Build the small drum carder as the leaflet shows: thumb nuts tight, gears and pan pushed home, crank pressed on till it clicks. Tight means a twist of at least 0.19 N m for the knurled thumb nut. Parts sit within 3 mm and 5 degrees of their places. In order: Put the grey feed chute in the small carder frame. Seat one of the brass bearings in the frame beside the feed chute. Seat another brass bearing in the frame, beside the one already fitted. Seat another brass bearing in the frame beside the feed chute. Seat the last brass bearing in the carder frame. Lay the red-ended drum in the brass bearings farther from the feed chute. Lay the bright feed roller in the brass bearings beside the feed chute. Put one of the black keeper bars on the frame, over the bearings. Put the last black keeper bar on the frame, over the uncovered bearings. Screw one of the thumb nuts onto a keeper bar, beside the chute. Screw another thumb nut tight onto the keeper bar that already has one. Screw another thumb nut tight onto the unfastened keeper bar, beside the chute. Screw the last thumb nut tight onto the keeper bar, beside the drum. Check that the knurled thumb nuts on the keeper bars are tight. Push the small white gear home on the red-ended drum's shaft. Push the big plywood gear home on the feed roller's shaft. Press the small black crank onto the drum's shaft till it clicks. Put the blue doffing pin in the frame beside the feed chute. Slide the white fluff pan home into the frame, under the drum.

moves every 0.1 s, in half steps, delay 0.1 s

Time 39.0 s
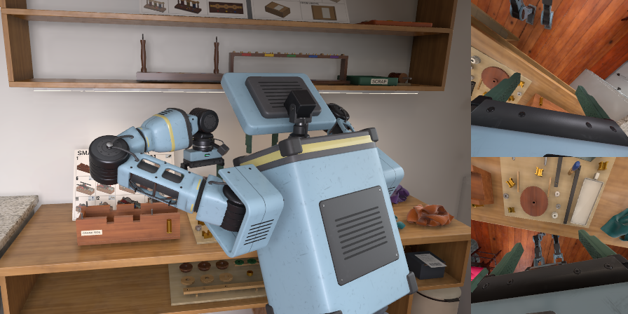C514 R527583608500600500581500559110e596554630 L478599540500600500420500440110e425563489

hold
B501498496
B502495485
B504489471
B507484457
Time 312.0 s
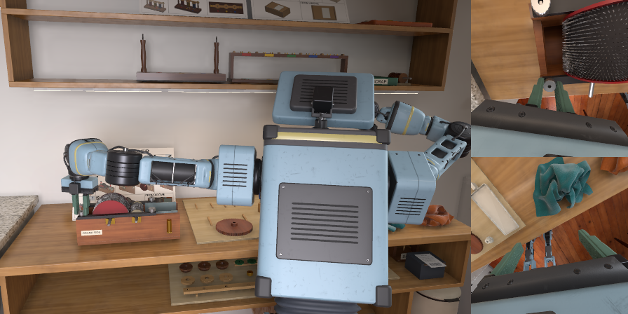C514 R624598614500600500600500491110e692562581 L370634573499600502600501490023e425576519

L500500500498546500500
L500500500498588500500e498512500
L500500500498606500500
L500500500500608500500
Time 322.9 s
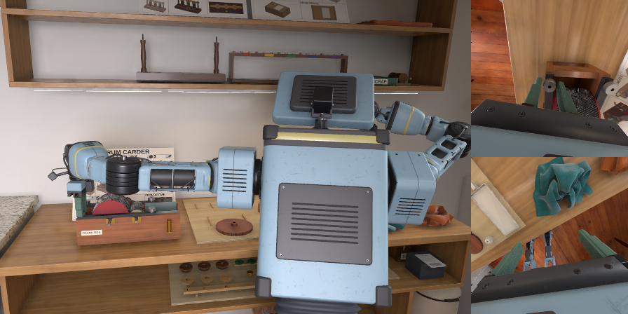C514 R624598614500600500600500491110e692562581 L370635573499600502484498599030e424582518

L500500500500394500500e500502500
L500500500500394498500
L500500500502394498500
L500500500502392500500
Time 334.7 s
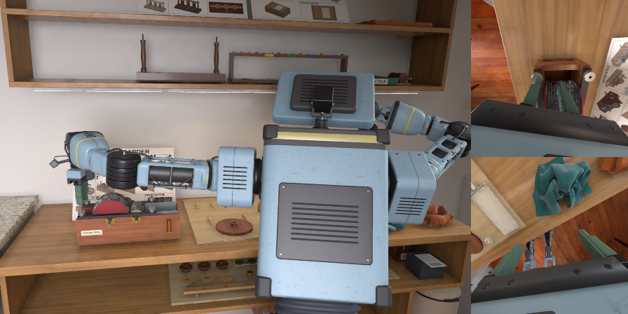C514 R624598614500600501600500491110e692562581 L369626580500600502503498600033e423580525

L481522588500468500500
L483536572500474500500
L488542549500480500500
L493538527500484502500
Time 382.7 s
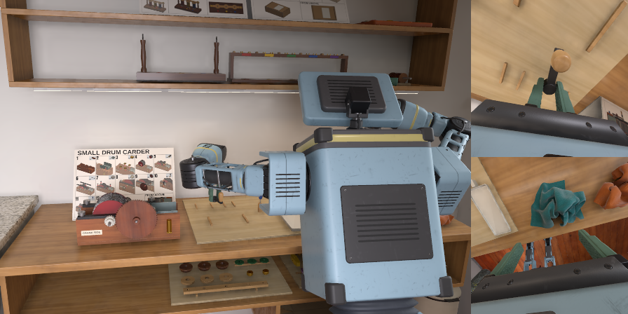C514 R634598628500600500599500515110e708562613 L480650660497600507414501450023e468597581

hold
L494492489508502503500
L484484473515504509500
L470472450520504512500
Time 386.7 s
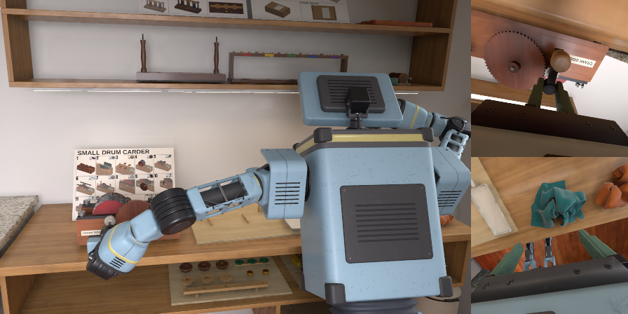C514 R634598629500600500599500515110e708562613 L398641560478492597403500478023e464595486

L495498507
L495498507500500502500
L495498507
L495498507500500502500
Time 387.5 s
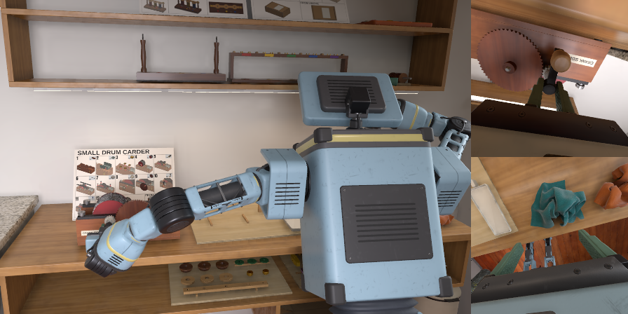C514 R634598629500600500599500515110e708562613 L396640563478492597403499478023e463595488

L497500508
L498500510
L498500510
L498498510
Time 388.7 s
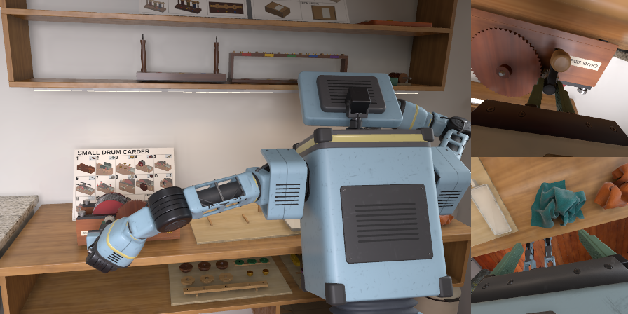C514 R634598628500600500599500515110e708562613 L394640568478492597403499478023e462596491

L497498516
L500500502
hold
L502498502
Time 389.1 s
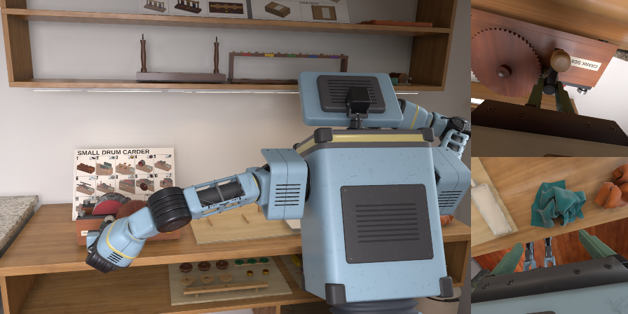C514 R634598628500600501599500515110e708562613 L394640568478492597403499478023e461596491

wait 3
L502498500
L503498496
hold
hold
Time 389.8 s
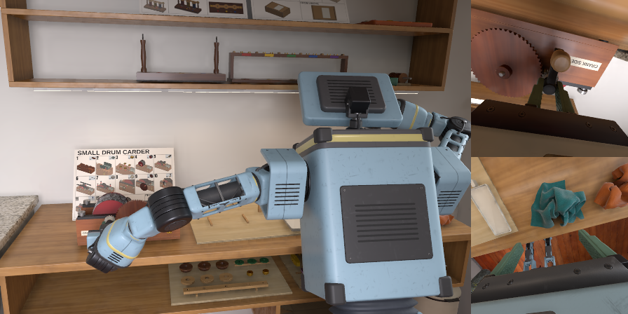C514 R634598629500600500599500515110e708562613 L395640568477492597403499477023e462596491

hold
L500498498500500502515
L500498498500500502514
L500500498500500500500
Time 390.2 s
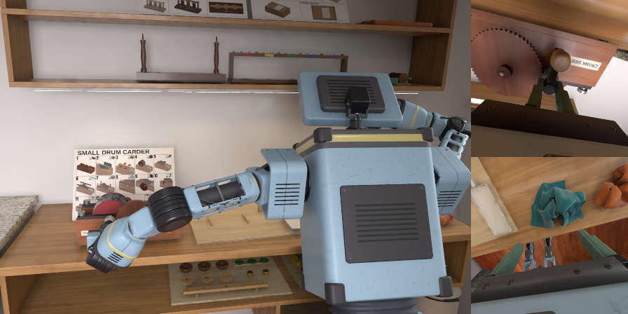C514 R634598629500600500599500515110e708562613 L395640568478492597403499478024e462596491

hold
hold
hold
L506502477
L514502454498500500500
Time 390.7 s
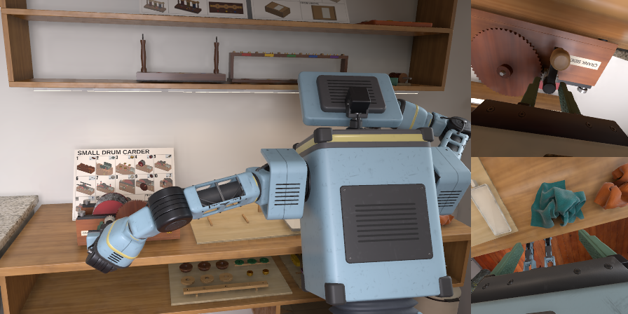C514 R634598629500600500599500515110e708562613 L395640568478492597403498477037e462596490

L528502444489496496500
L541502450477492494500
L555496475469488493500
L566490503463486490500
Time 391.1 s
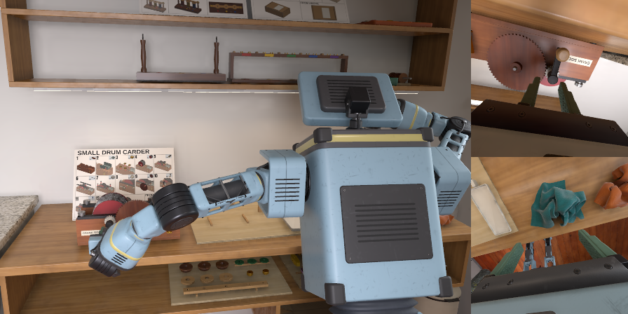C514 R634598628500600500599500515110e708562613 L400640557474501597403499474037e468589481

L575488525462486487500
L579486536462486487500
L578486542464488488500
L574486543466488486500
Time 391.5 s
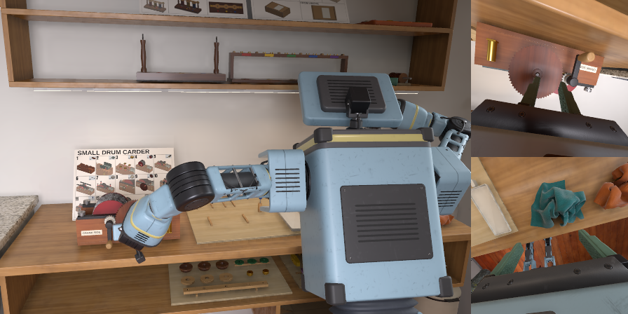C514 R634598629500600500599500515110e708562613 L416638561465531589407499464037e478572471

L567488544468490486500
L564488543470490487500e506520489
L565488546472490487500e489524504
L567486548472490487500e472516522
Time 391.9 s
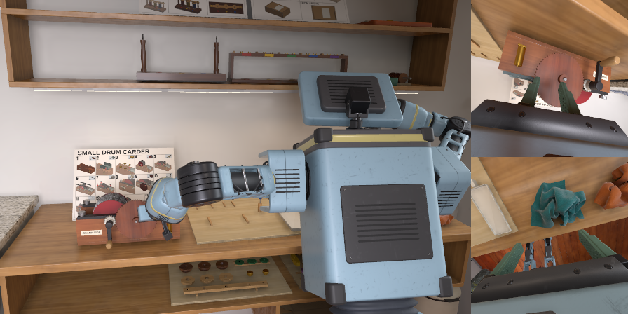C514 R634598629500600500599500515110e708562613 L430635569463552577409498458037e483572467

L573486557470488485500
L580486565471488483500
L583486571471488483500
L586486580472488483500
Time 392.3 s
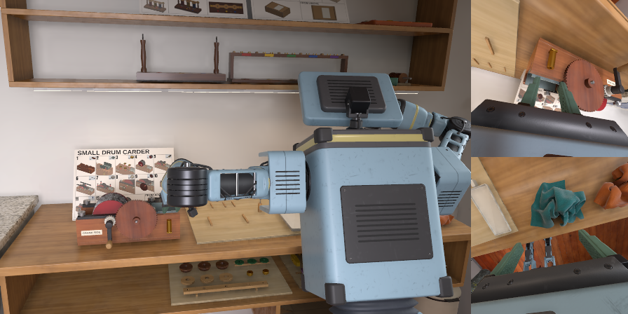C514 R634598628500600500599500515110e708562613 L446631581464571561413498450037e473574476

L583486585476490486500
L582488587480492486500
L582488587482492489500
L584490588484494489500
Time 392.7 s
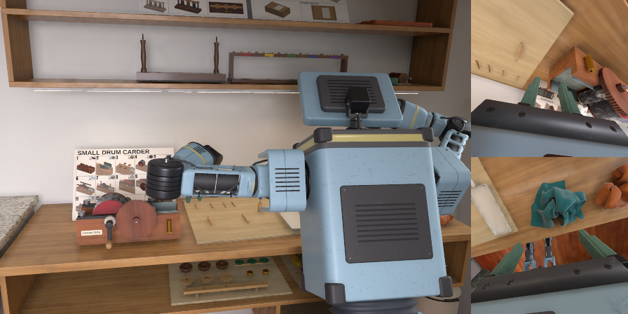C514 R634598629500600500599500515110e708562613 L466628601470586542418499443037e455580507

L586490588486494489500
L589490586486494489500e513540671
L591490585484494489500e531524664
L593490583484494489500
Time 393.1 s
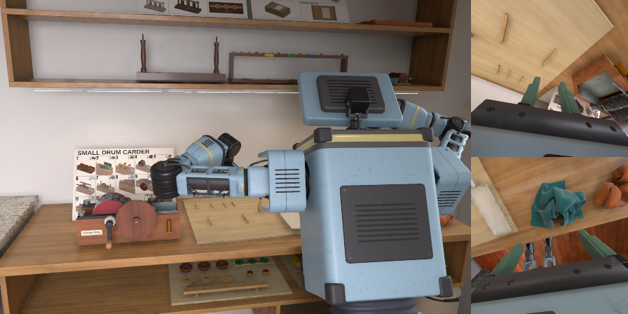C514 R634598629500600500599500515110e708562613 L483626618475592531420499440037e452592545

L596492580486492487500e556502635
L596494580486492487500e561480618
L594496579484494487500e569470607
L596500578484494485500e573466596
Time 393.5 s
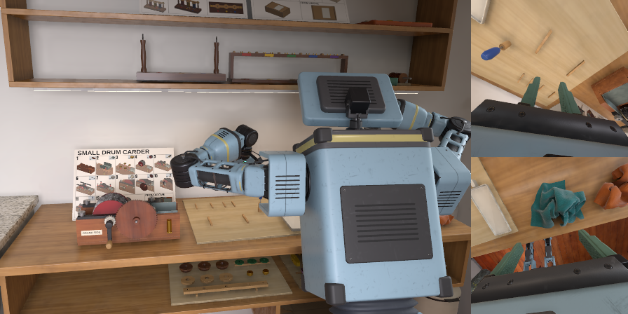C514 R634598629500600500599500515110e708562613 L506623638484597517424499435037e464592576

L593510575486492485500e575476584
L585520570488494488500e578496574
L564530552492496490500e560510551
L538538529495498493500
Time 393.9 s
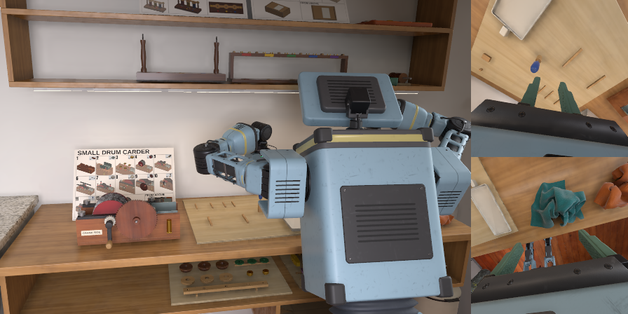C514 R634598629500600500599500515110e708562613 L526625655494600504428498431037e481587595

L516530513499498496500
L505514505
hold
hold
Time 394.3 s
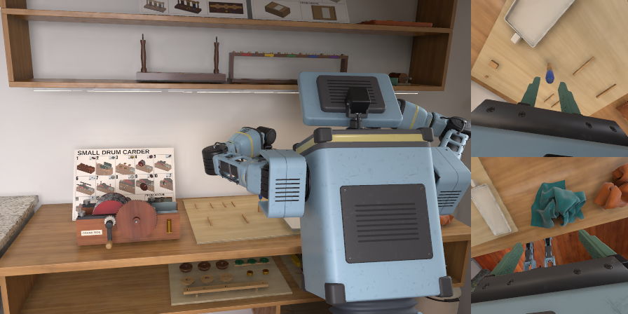C514 R634598629500600500599500515110e708562613 L531631659497600501429499430037e486590599

hold
L500516500498500498500
L500532500499500496500
L500540500
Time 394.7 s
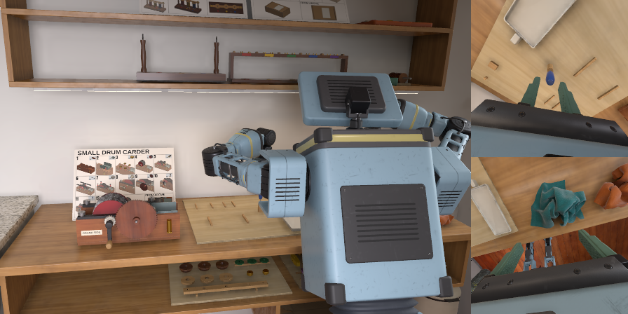C514 R634598628500600500599500515110e708562613 L531633659498600501429499430037e486590599

L500540500
L500538500
L500534500
L500520500
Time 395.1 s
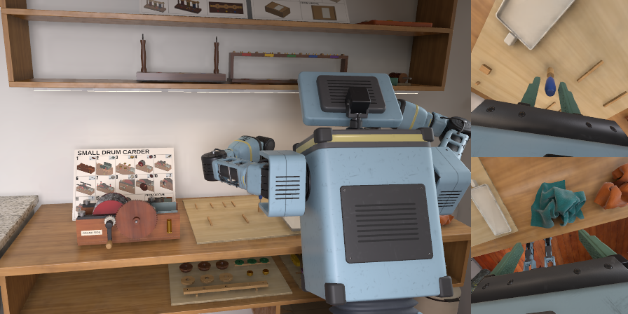C514 R634598629500600500599500515110e708562613 L531641659499600501429500430037e485595598

L500508500
hold
L500500500500500500463
hold
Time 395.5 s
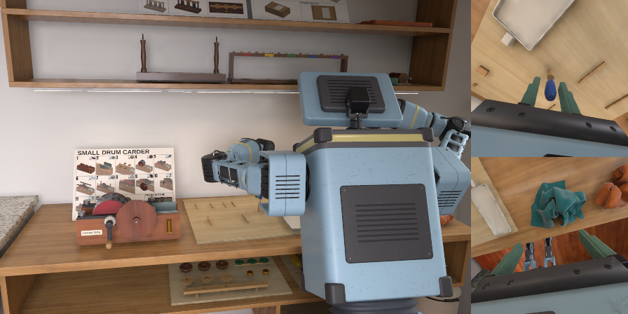C514 R634598629500600500599500515110e708562613 L531643659499600501429500430036e485596598

hold
hold
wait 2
L500478500
L500454500
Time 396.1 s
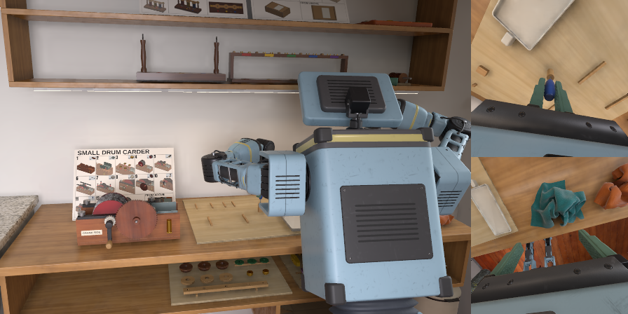C514 R634598629500600500599500515110e708562613 L531643659499600501429500430019e485596598

L498432498e501464504
L493422493e496456499
L475422471498500500500
L457436446
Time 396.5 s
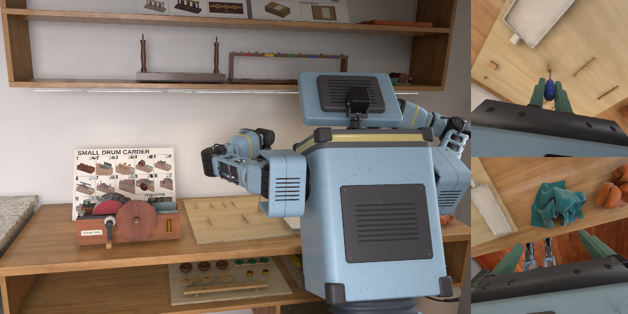C514 R634598629500600500599500515110e708562613 L530630658499600501429500430019e485589598

L440454425498502498500e433468440
L432472413e424472422
L427488408e424494412
L422500409e431506407
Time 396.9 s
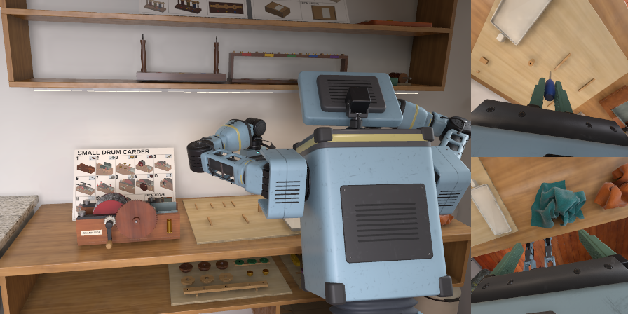C514 R634598629500600500599500515110e708562613 L519619643499600501428500431019e472583586

L417502415498502500500e438506400
L413500418e445500393
L410500422
L407496427
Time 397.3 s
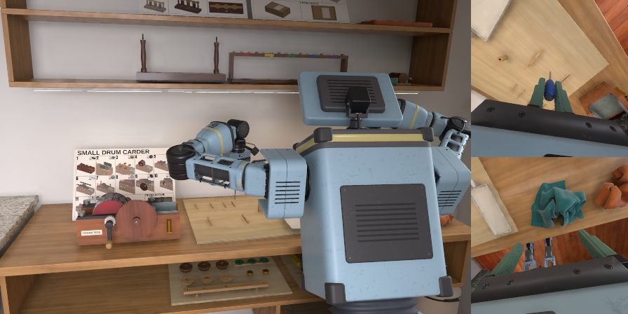C514 R634598629500600500599500515110e708562613 L501619625500600501427501431019e458584564

L406494431
L404494431
L404494435
L401494436500500500500
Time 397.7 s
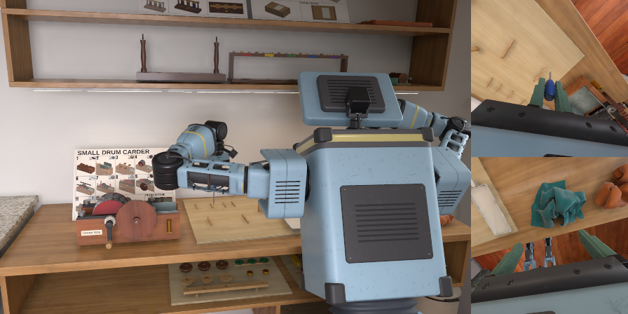C514 R634598629500600500599500515110e708562613 L481618609500600501427501431019e451585541

L399494436
L401494436
L407498441
L417502449
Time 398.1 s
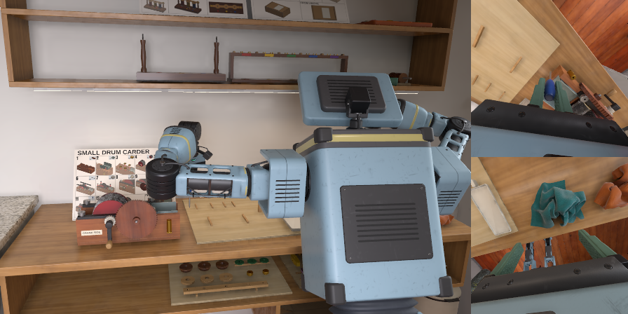C514 R634598629500600500599500515110e708562613 L462617596500600501427501432019e451585521

L436508460
L458514474
L482514489
L496510499
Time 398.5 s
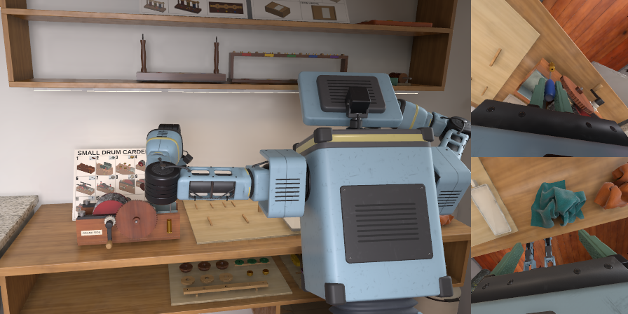C514 R634598628500600500599500515110e708562613 L446618586500600501427501431019e453585512

hold
L500502500
L500502500
hold
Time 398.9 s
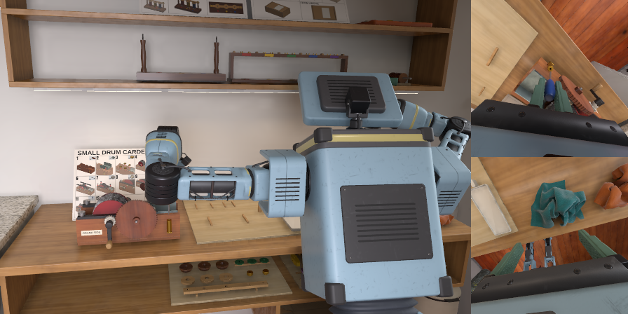C514 R634598629500600500599500515110e708562613 L444620585500600501427501431019e453585511

hold
L500500500
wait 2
L500502500
L500508500500502498500
L500510498
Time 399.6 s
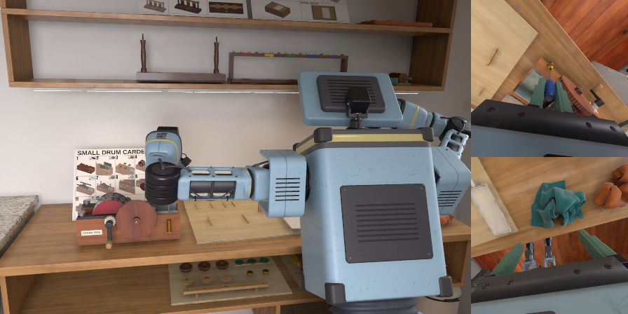C514 R634598629500600500599500515110e708562613 L444620585500600501427501431019e453585511

L500510498502500498500
L500510500
L500510500
L500510500
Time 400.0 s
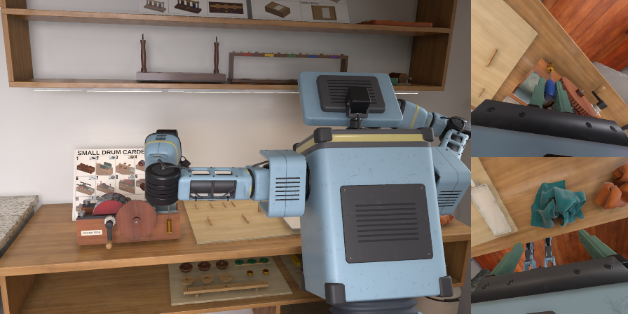C514 R634598629500600500599500515110e708562613 L444623585501600502427502432019e454585510

L500510500
L500512500
L500512500
L500510500
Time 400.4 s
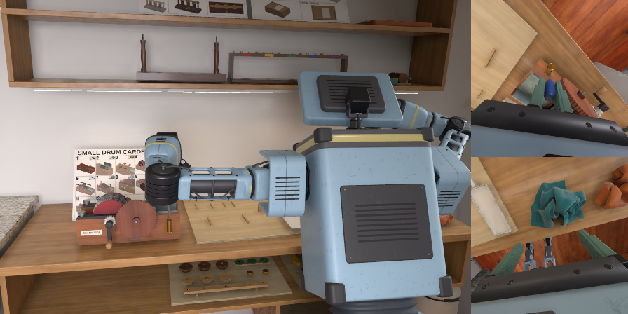C514 R634598629500600500599500515110e708562613 L444625585501600502427502432019e454585510

L500510500e500506498
L500510500e500506498
L500510500e500502498
L500510500e501500496
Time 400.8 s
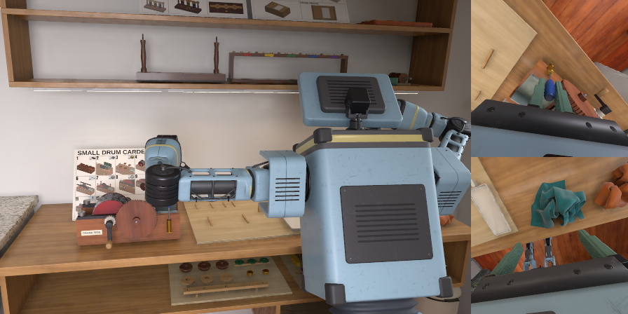C514 R634598629500600500599500515110e708562613 L444628585501600502427502432019e454586509

L500510500e501502496
L500510500
L500510500
L500510500
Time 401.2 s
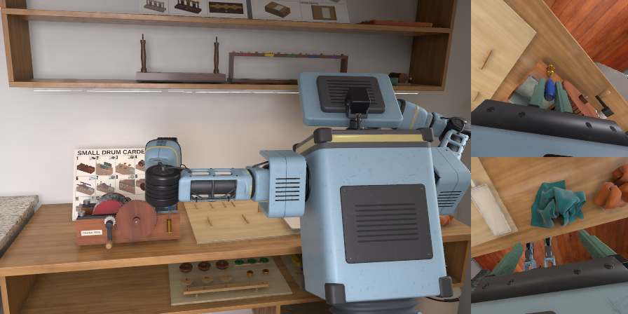C514 R634598629500600500599500515110e708562613 L444630585501600502427502432019e454586509

L500510500
L500512500
L500512500
L500510500
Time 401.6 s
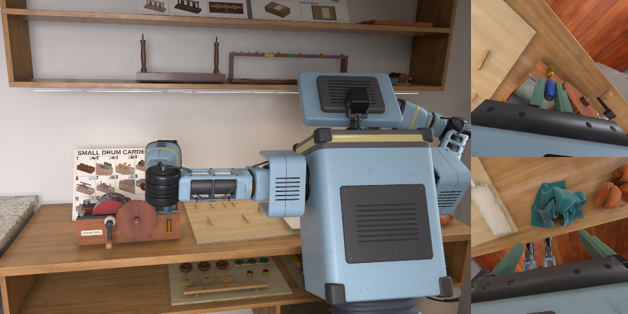C514 R634598629500600500599500515110e708562613 L444632585501600502427502432019e454586509

L500510500
L500510500
L500510500
L500510500
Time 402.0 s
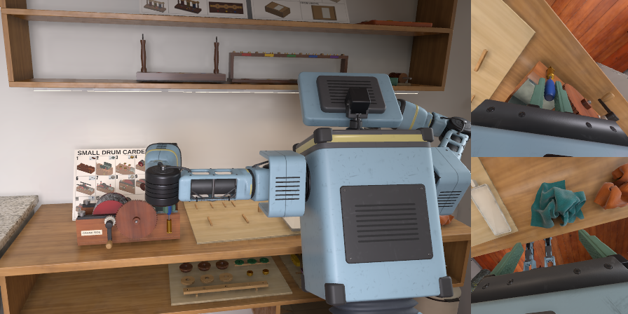C514 R634598629500600500599500515110e708562613 L444635585501600502427502432019e454586509

L500510500
L500512500
L500500500
hold
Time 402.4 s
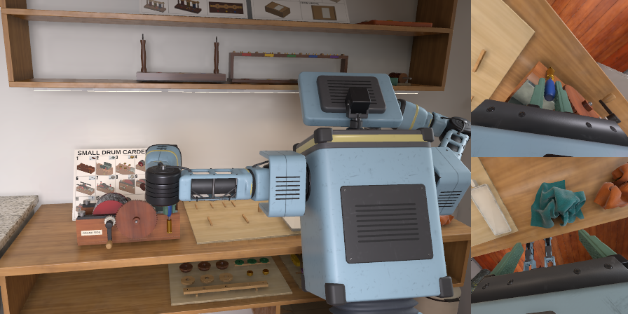C514 R634598628500600500599500515110e708562613 L444636585501600502427502432019e454585508

hold
hold
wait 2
L500500500500500500514
hold
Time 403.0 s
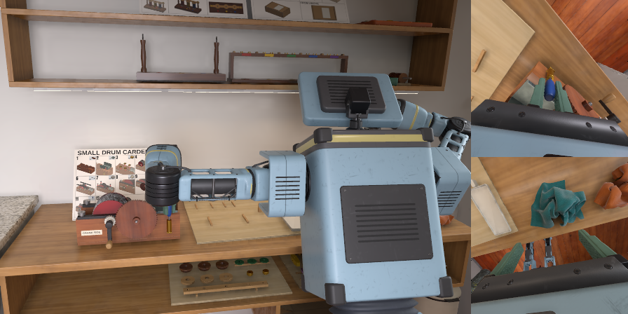C514 R634598629500600500599500515110e708562613 L444636585501600502427502432019e454585508

hold
hold
hold
hold
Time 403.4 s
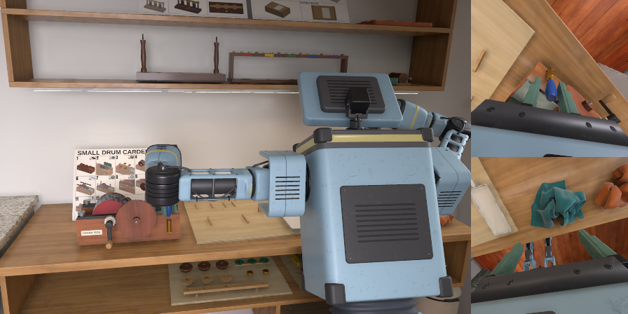C514 R634598629500600500599500515110e708562613 L444636585501600502427502432033e454585508

L500476498
L500448500500502498500
L504430503502512500500
L509426508502524500500
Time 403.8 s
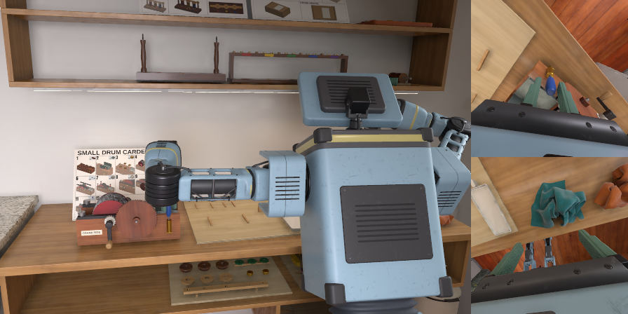C514 R634598629500600500599500515110e708562613 L444631585502600502426503432033e454585509

L521438518502536502500
L533456530502548502500
L548470541502558500500
L561478549504564501500
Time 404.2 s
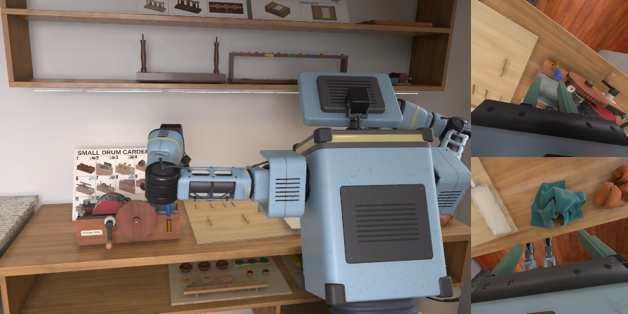C514 R634598628500600500599500515110e708562613 L449617589501600504411503454033e453585514

L570486555504564501500
L573490557504566501500
L573498557504566501500
L575502558504566499500
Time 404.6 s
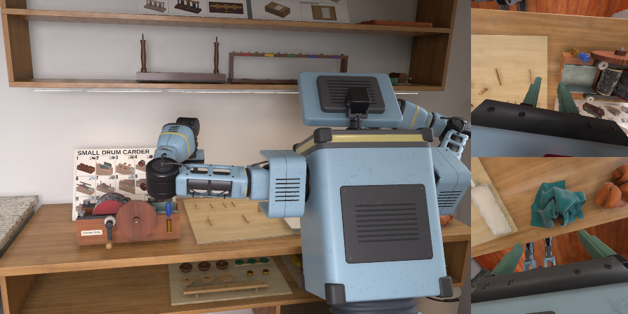C514 R634598629500600500599500515110e708562613 L463613600502600506400502502033e451585526

L577506558505566497500e501500567
L579508558505566497500e506498570
L577510558505564497500
L578514556505564497500
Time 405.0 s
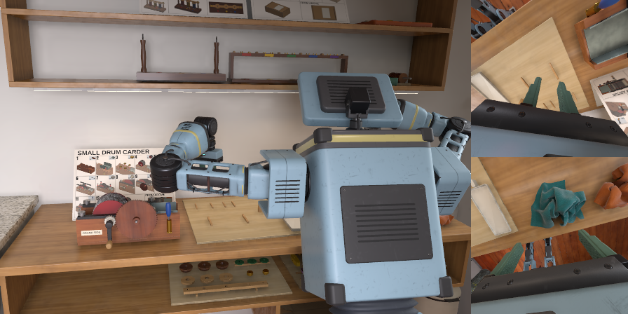C514 R634598629500600500599500515110e708562613 L478614612506600507411502545033e452586542

L580518556505566497500
L580518556505566497500
L578520554503566494500e527506576
L580522554503566494500
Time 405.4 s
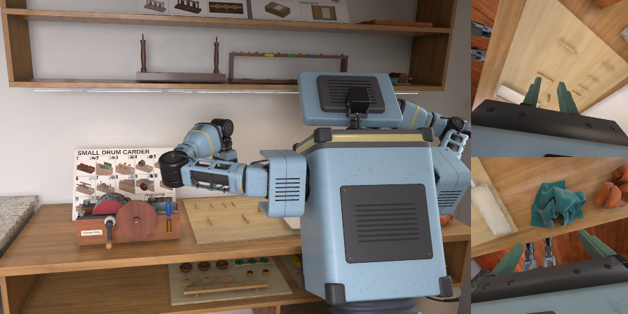C514 R634598629500600500599500515110e708562613 L497618626512599505449502586033e456588559

L580524554503566494500
L580528552501566496500
L578526554501566496500
L578528552501566494500
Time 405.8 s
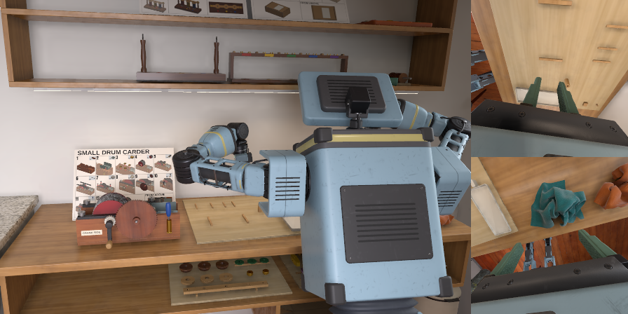C514 R634598629500600500599500515110e708562613 L514623638516599498497502600033e465590577

L580534552501566494500e564510574
L580536552501566496500
L580538552501566496500
L580540552499566496500
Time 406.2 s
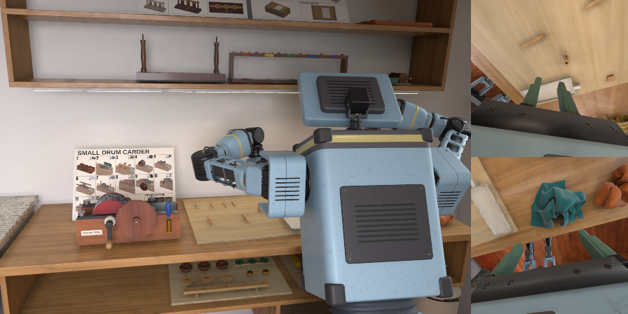C514 R634598629500600500599500515110e708562613 L532630649517598489546502589033e480593594

L581548550499566496500
L579552550498564498500
L571558547498562498500
L562562539498558498500
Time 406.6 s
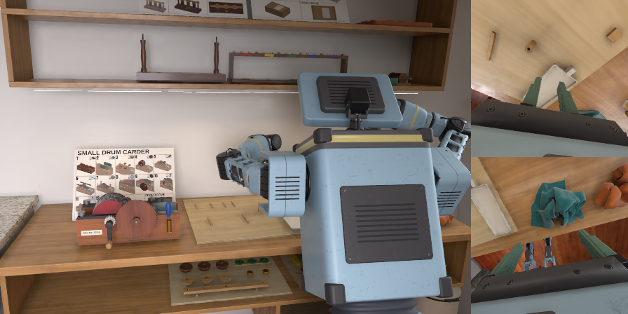C514 R634598629500600500599500515110e708562613 L547639659513597481580501560033e502596608

L540556525498546500500
L522544516500532500500
L507526509502518500500
hold
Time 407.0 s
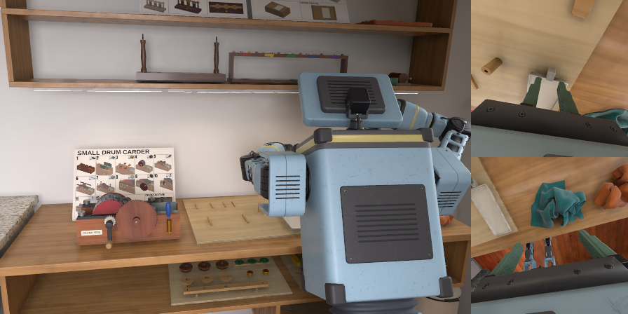C514 R634598629500600500599500515110e708562613 L560652667505596474597501523033e522599613

L500502500
L500502500500500500500
hold
hold
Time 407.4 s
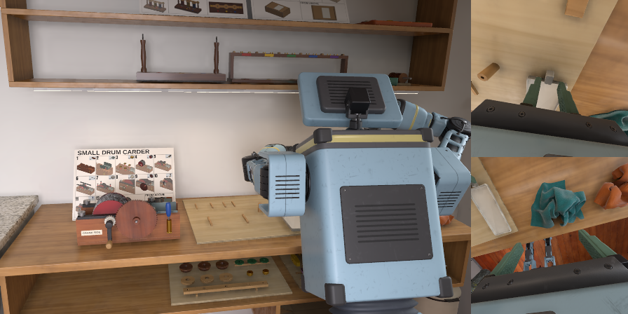C514 R634598629500600500599500515110e708562613 L560653667504597475598501520033e523600613

hold
L498514498500498498500e492502499
L497528495501496496500e489510496
L496532497e493514495
